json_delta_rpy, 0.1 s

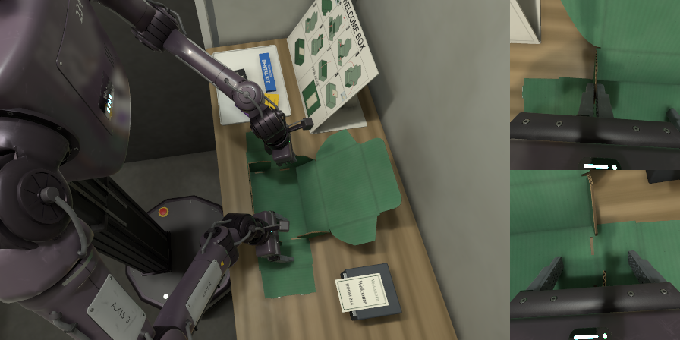R 410 -152 818, 58 -2 -82, -4 -100 0, 100. L 465 70 876, 35 -2 -93, -5 -100 0, 3. Base. Camera 322 -374 1775, 3 42 -91, 99 -14 -3

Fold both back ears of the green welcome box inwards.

{"left": {"position": {"x": -6.7, "y": 0.3, "z": -4.7}, "rotation": {"roll": 0.0, "pitch": -1.6, "yaw": -0.1}, "grip": 0.05}}
